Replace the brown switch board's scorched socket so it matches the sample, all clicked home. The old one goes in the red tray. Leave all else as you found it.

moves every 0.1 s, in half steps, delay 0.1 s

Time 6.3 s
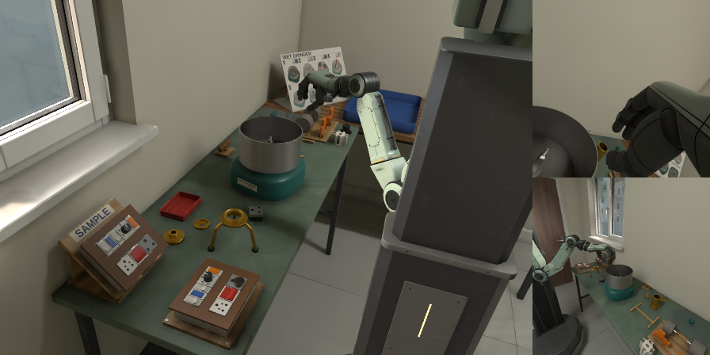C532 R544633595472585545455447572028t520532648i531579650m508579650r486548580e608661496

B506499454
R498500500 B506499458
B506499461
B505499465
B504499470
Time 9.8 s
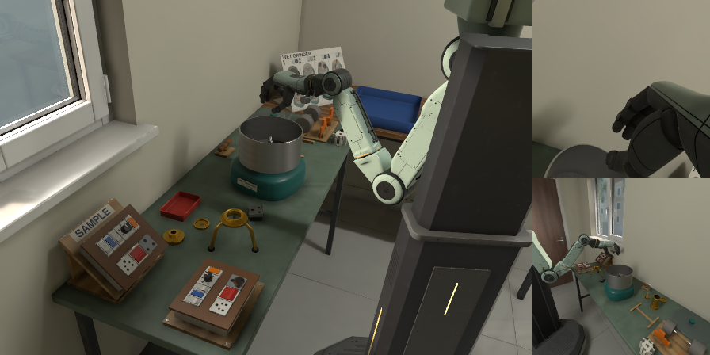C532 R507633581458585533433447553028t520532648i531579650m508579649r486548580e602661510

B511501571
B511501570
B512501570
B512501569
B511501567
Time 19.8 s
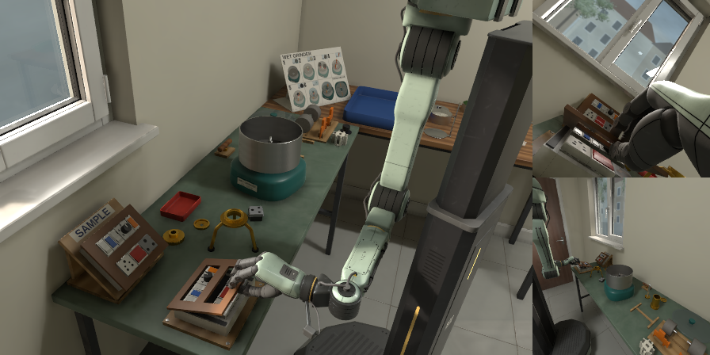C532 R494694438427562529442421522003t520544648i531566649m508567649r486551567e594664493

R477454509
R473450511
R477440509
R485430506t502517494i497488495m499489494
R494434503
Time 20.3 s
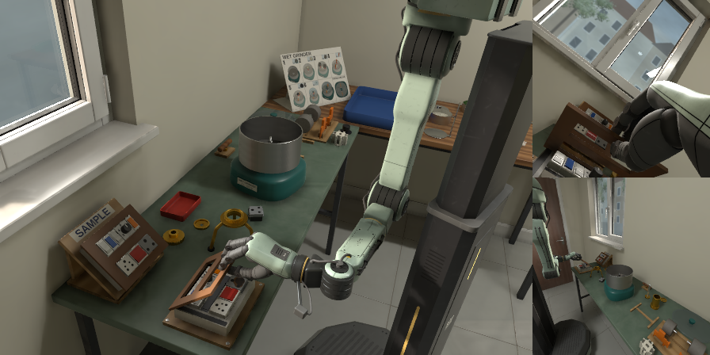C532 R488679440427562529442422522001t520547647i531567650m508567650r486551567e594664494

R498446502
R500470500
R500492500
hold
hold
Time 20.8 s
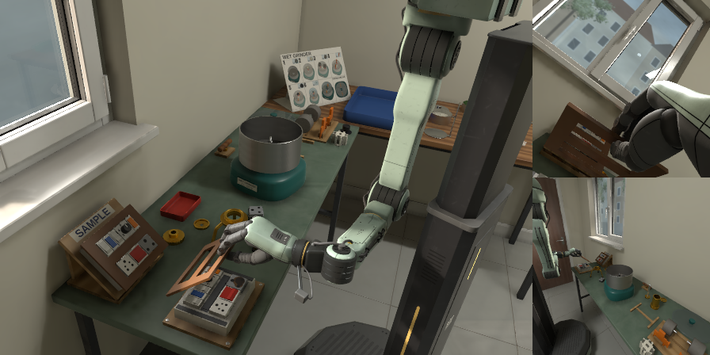C532 R487670441427562529442422522001t520547647i531567650m508567650r486551567e594664494

R499484522500506502500
R500466548500512500500
R499450573498518500500
R499440589500522500500
R498434597500524500500
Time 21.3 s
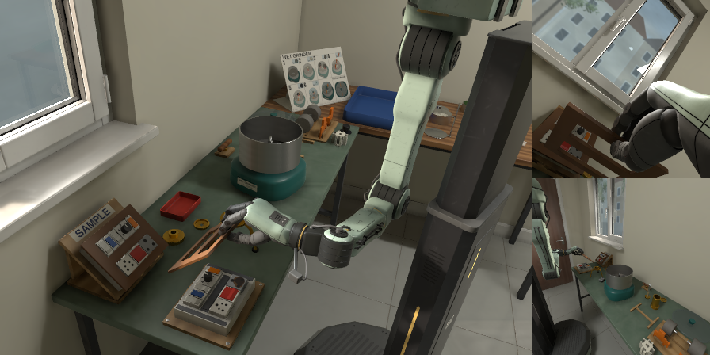C532 R487662453430562535445422529001t520547647i531567650m508567650r486551567e595664497

R498432599500526500500
R498434599502526500500
R498436601502524502500
R497440605500522502500
R495444607500522502500t502516495i497487495m499488494
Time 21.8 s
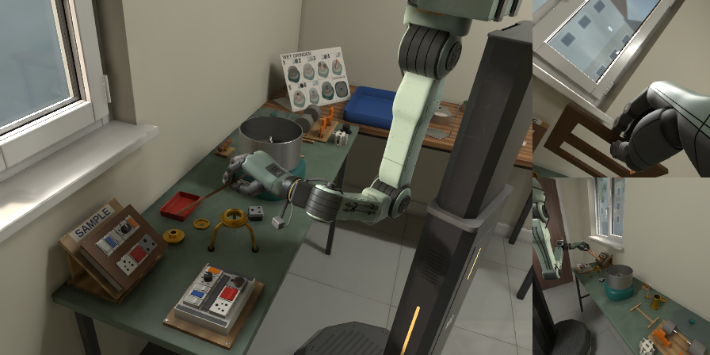C532 R487644482440563550452422541001t520547647i531567650m508567650r486551567e596664499

R493450610502520502500
R493456610504518501500
R492462612504516503500
R490466616502514504500
R490472618504512503500
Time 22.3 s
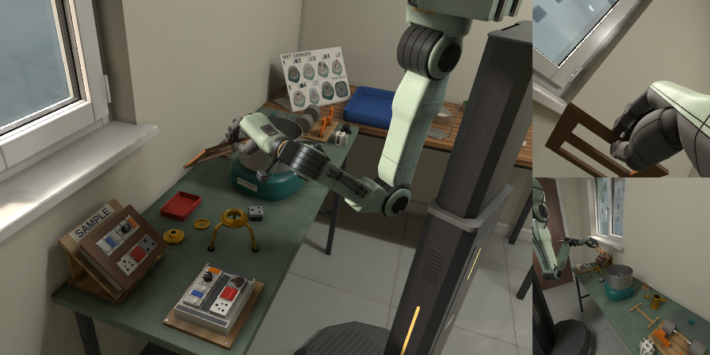C532 R485632513449562559460422547001t519547648i530567650m507567650r486551567e595665501

R488478618504510503500
R488484616504508503500
R490488614504506503500
R496492613504506503500
R502494615504506503500
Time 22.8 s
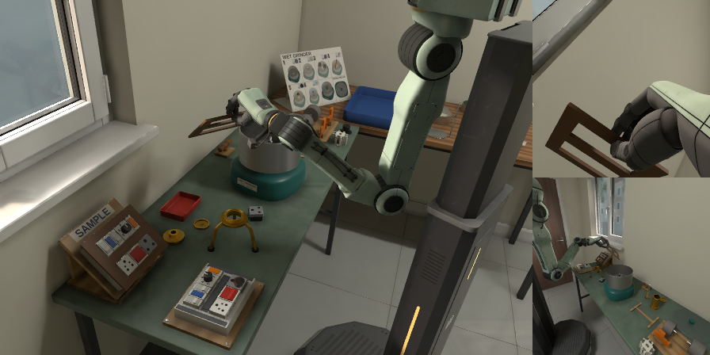C532 R483627546453560564464420548001t519547648i530567650m507567650r486551567e595665503

R510496614
R518498611502502504500
R527500607
R535502604502502502500
R541502602502502500500
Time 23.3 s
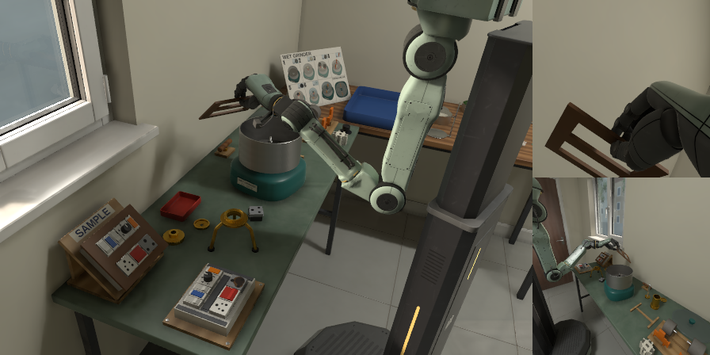C532 R488626577453558566467419548001t519547648i530567650m507567650r486551567e596665504

R546504597
R554506592500500500500t502515495i498486494m500488493
R557508586
R561508583500500500500
R562510581498498498500
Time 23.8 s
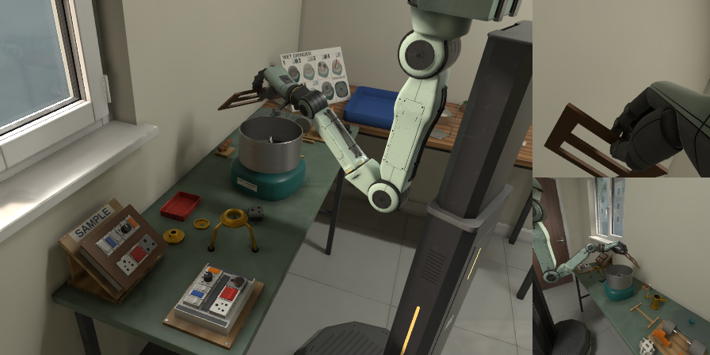C532 R502628602453559566466419548001t520546648i530566650m509567650r486551567e598665505

R562510581
R562510581
R562512579498498498500
R562516577498496498500
R562524575500496500500
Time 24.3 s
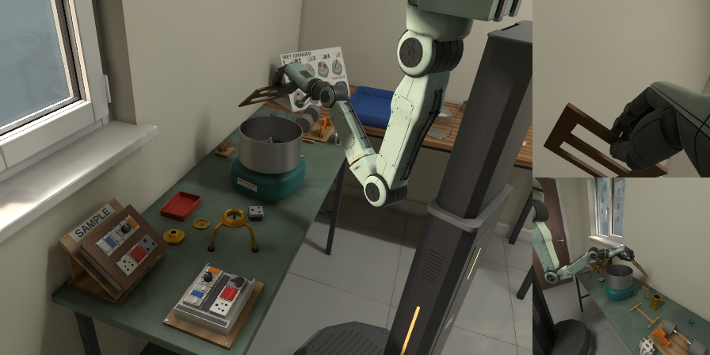C532 R520631625453561563464421549001t520546648i530566650m509567650r486551567e596664510

R560532575500494498500
R557538572498492498500
R557546568498490500500
R554556566500490500500
R552566560500488500500
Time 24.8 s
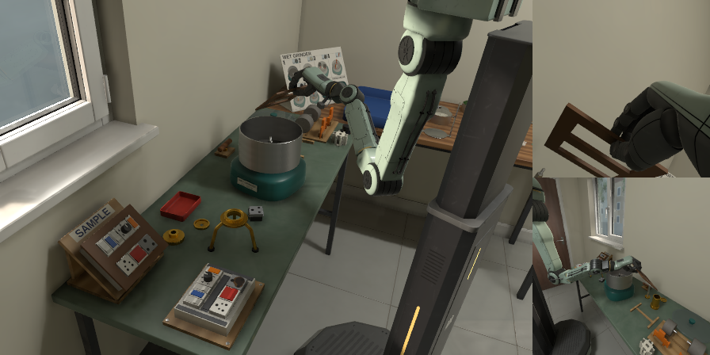C532 R536642645448562558459422547001t520546648i530566650m509567650r486551567e596663521

R547574555500484500500
R542576549502484500500
R537578542502484500500
R532578534500484498500
R526572527500484498500
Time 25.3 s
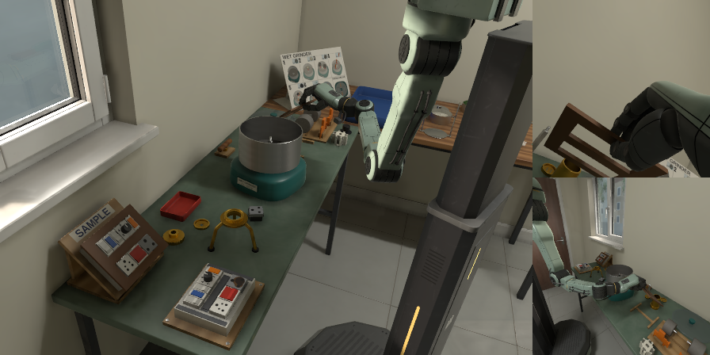C532 R548664658439562550453421539001t520546648i530566650m509567650r486551567e599660534

R521570522500484500500
R518566518500486500500
R514558514500488500500
R511542511500492500500
R504520503
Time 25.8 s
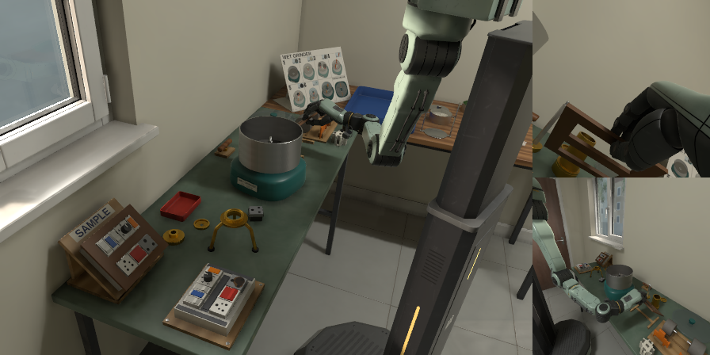C532 R553682664433561542448421532001t520546648i530566650m509567650r486551567e603654549

R500504500500498498500
R500498498
hold
R502510498
R504528498498500498500
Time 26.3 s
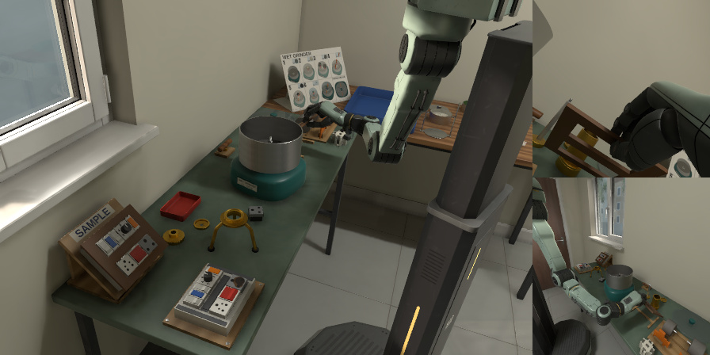C532 R553683664432561541447421532001t520546648i530566650m509567650r486551567e604652552

R509540495
R515544492497500494500
R519540490495500493500
R521536487495500491500
R519536488495500491500
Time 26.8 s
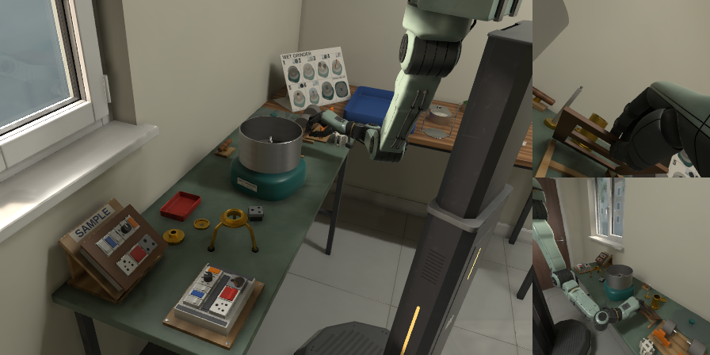C532 R557694662435565539444424534002t519545648i530565649m509566649r486551567e605652553

R515536490495500493500
R513536492495500493500t504519493i498490496
R513534492495500493500
R509526493495500493500
R504514498t503523492i499492497m498490496
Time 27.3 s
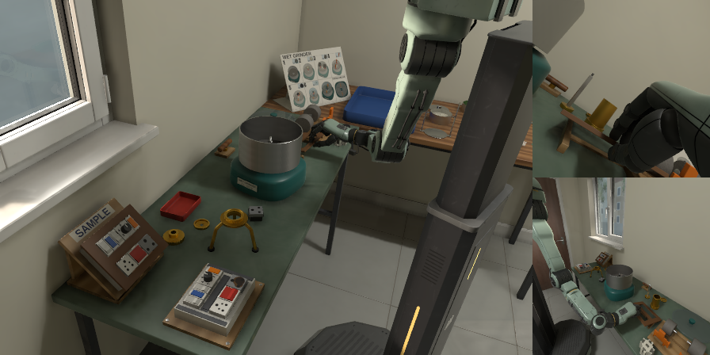C532 R561704659439571536440429537006t519539649i530563648m509565648r486551567e606652553

hold
hold
Rt504525492i499494497m499491497
R500502502t502514496i499496498m500496498
R500504502t500501500i500499500m500500499
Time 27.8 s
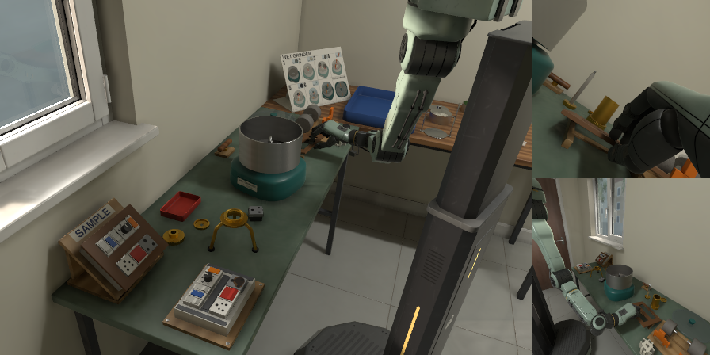C532 R561705659440571536439430537005t520539649i531563648m507564648r486551567e606652553

R498506500t500499500i499500500m500501500
R498508502498500496500i500501500m500501500
R498510502t500501499m500502500
R498512502498500496500t500501499i500502500m500502500
R498514500498500496500t500497499i500505500m500505500
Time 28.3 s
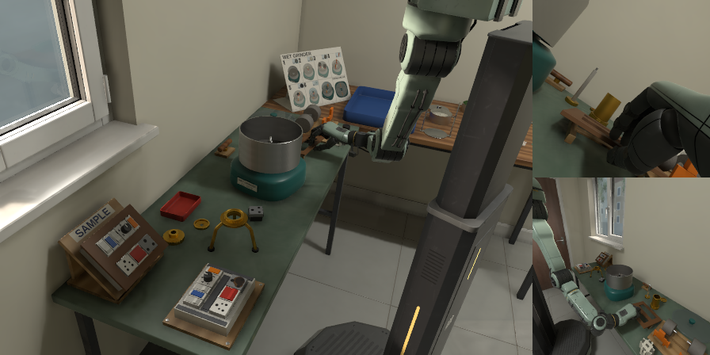C532 R561707659441573535438432538011t519536650i530565648m508567648r486551567e606651554

R498514500500500496500t500495499i501512501m500510501r500498505
R498514500500500496500t500496499i500514501r500498506
R498510500498500496500t500499499i500508501m500506501r500499506
R504508498498500496500r500499507
R511504495498500496500t501502500m501501501r500499506
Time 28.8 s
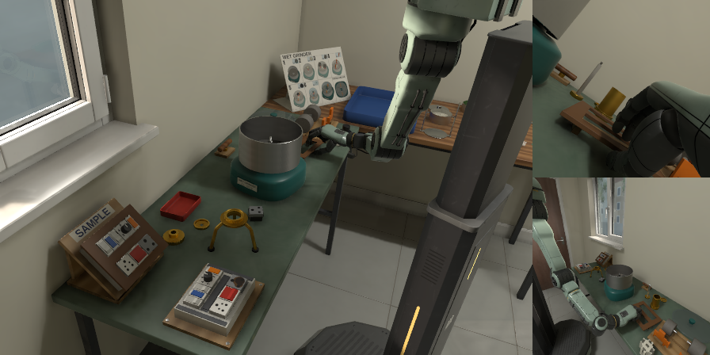C532 R561711659444576533435435539027t519532648i531579650m508577649r486549573e606650556

R519496488497500494500i500499500r500499505
R526486483495500491500
R526468483495500491500t500501500
R519440490497500494500
R511428495498500498500
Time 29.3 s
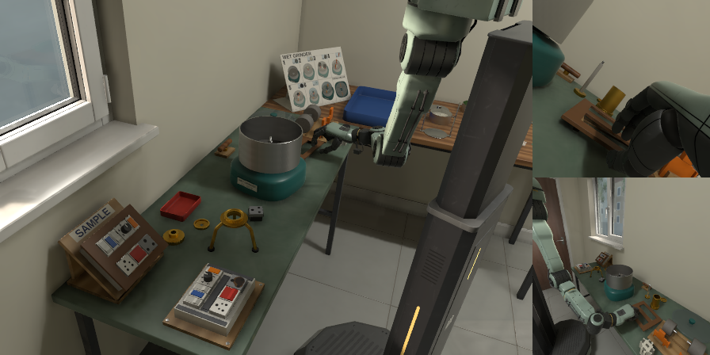C532 R567706655449580531431441541025t520533648i530578650m509578650r487548579e607654549

R504434498
R500454498
R500480500500500500500
hold
R498500500
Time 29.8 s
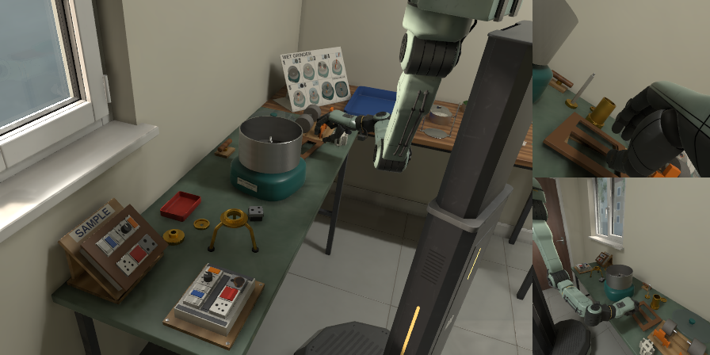C532 R568694655450581530431442542024t520534648i530578650m509578650r487548579e607656545

hold
Rt499500501i500502501
Rt499491502i499513503m499493496
Rt499475503i496529503m498478475
Rt500461500i495538499m499478457
Rt501463497i492533496m501486454
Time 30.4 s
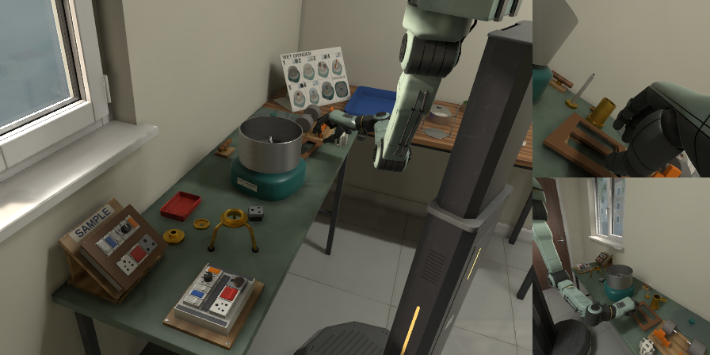C532 R568694655450581530431441542037t519524651i529593653m507567641r487548579e607656545

Ri493518496m501496468
R500500500i495507498
Rm500499493
Ri499500500m500500497
R498488496t500507501i500498501
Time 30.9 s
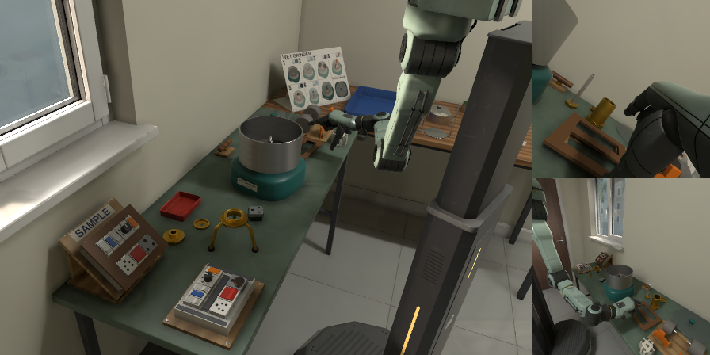C532 R568694655450581530431441542082t520487648i520625649m508552591r487548579e607656545

R492462487502500502500t500511501i500495501
R483434476503500506500t500512501i500492501
R473410463503502508500t500511500i500490500
R466398456505502507500t500511500i500490500
R457398449505500507500t500510499i500490500
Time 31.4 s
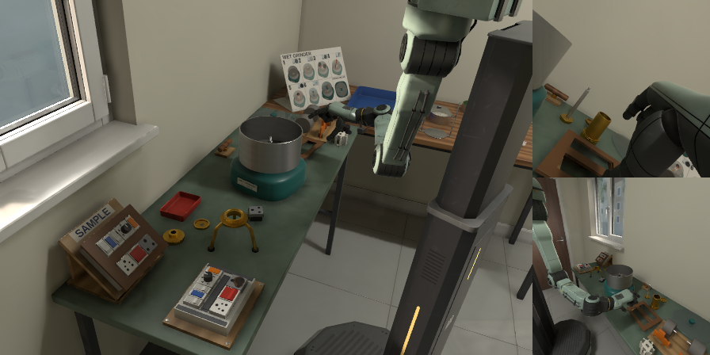C532 R564680650447579532433438542063t520501649i520615650m508552590r487548579e605658538

R449404444505500507500t500510495i500490500
R442412437505500509500t500511487i499490494
R435420431503500508500t500505493i500490488
R426430426503500506500t500499498i500495492
R420442423503500506500t500501496i501497492
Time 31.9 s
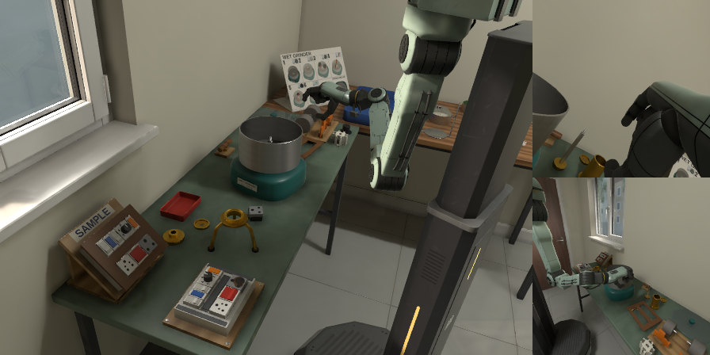C532 R550654634444574536437433540037t520518639i520597644m508552590r487548579e601662525

R416454420t500504492i501497493
R413466418500500504500t498503495i500499497
R411476418t500500499
R412486420
R414494424
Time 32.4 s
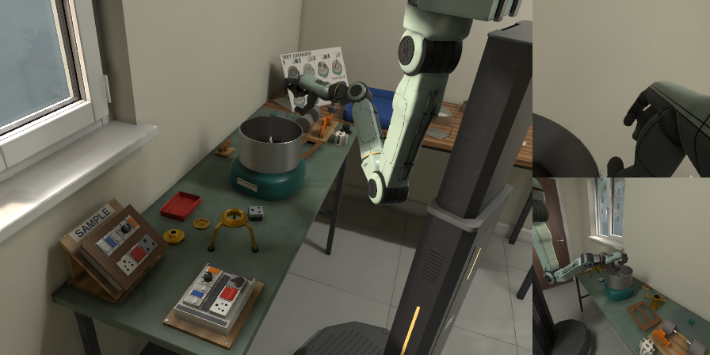C532 R526642611442572538439431539034t519520634i521594636m508552590r487548579e598664510

R419500427
R423502431
R423502435500500500500
R425502433
R429502430
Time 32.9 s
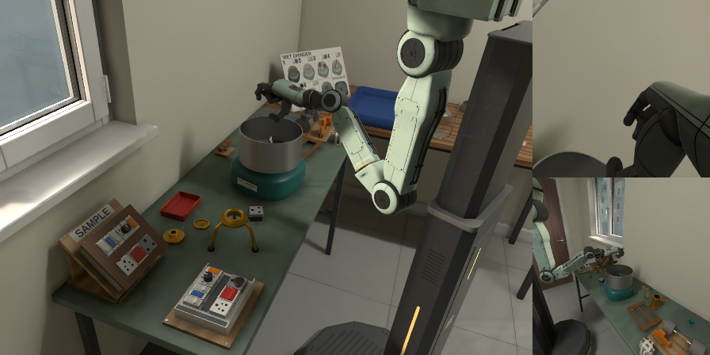C532 R503641591442572538439431540035t520519635i520594636m508552590r487548579e600665502

R433502428
R438502423
R444502420498500500500
R451502415
R457504411
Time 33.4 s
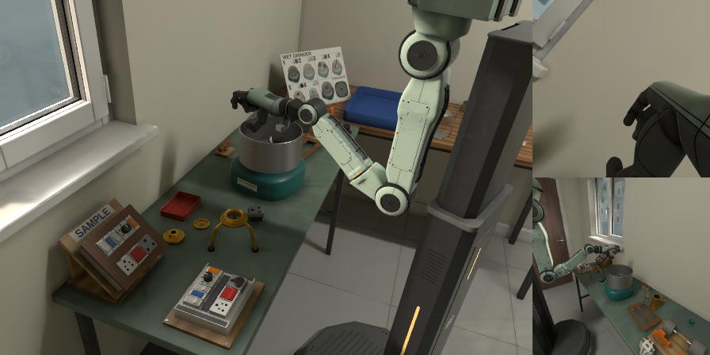C532 R485642570443573538439431540035t520519635i520594636m508552590r487548579e602665502

R464504408
R474504404500500498500
R482504403
R488504405
R496504404498498498500
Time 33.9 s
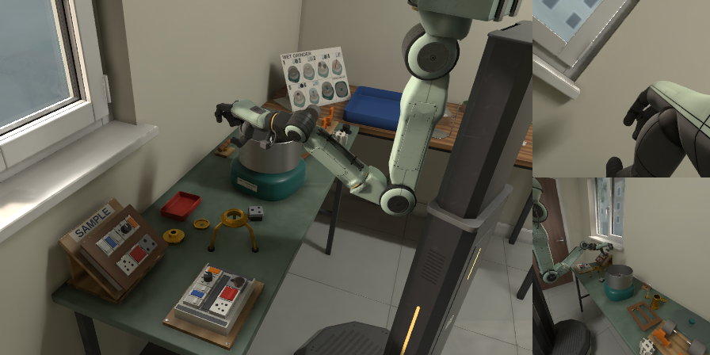C532 R475643544443573538439432541035t520519635i520594636m508552590r487548579e603665503

R502504401
R506506401
R510508398498500498500
R513514396495498495500
R513524392495496491500
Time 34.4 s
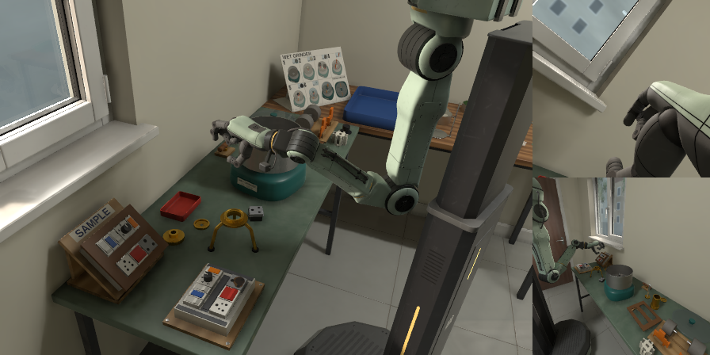C532 R476644516444573538439432541035t520519635i520594636m508552590r487548579e602665504

R515534389492496487500
R517546391490494483500
R518560397487492479500
R519570405485490474500
R520580415482488470500
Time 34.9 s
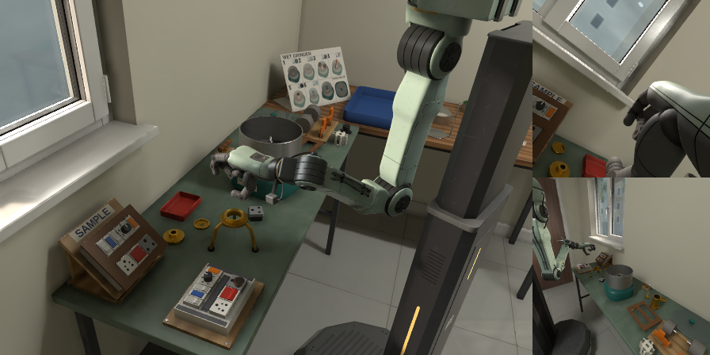C532 R481655485451582530430443543035t520519635i520594636m508552590r487548579e596665501

R521588423482486466500
R521594427481486464500
R520598431481486464500
R518596435484488466500
R517594440486488467500
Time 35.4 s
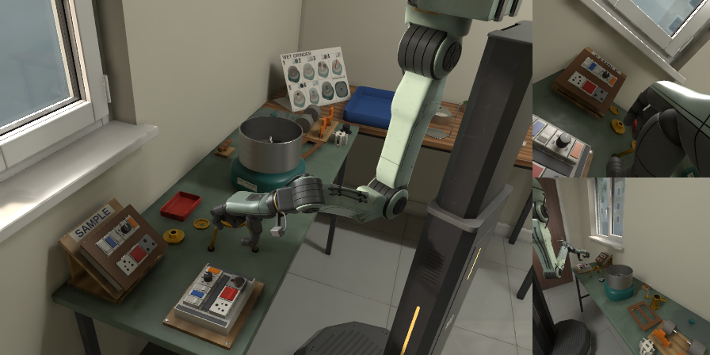C532 R488680463476596511413474541035t520519635i520594636m508552590r487548579e593664498

R513584456489490475500
R505568479
R501542494498498496500
R502516500
R500502500
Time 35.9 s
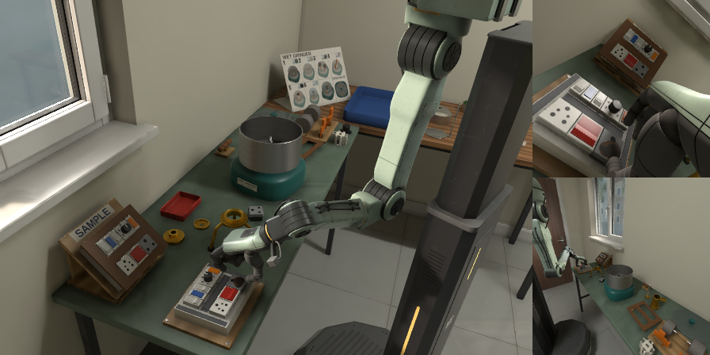C532 R491701452493600503407492536035t520519635i520594636m508552590r487548579e591664496

hold
hold
R500510500
R502528500
R502534500498500498500
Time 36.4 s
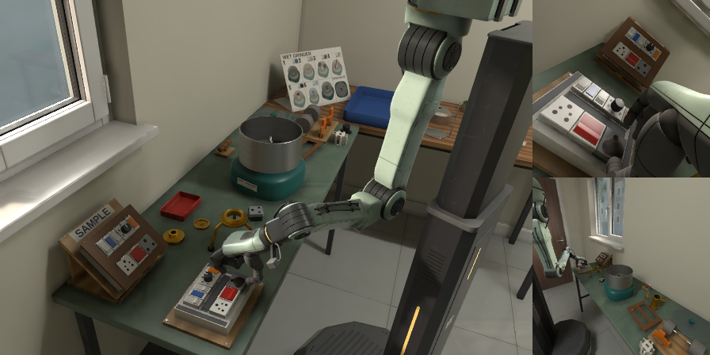C532 R492703452493600503407493536035t520519635i520594636m508552590r487548579e591664496

R502528500
R500518500500500500500
hold
Rt501499501
hold
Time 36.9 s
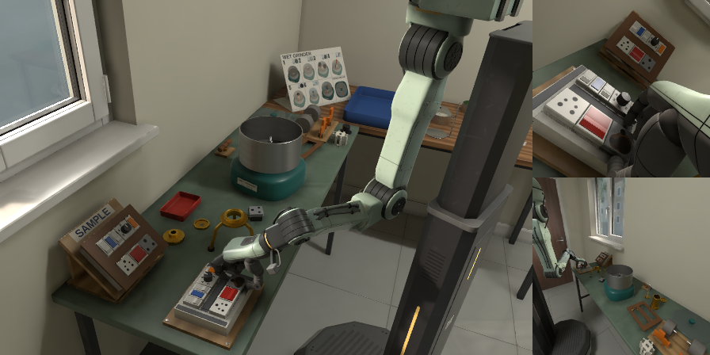C532 R492707452494600502407494536034t520520633i520594636m508552590r487548579e591664497

Rt502499501i500499500
Rt502503496i501496495
Rt502505495i501495494
Ri501496496
Rt501501500i501496499
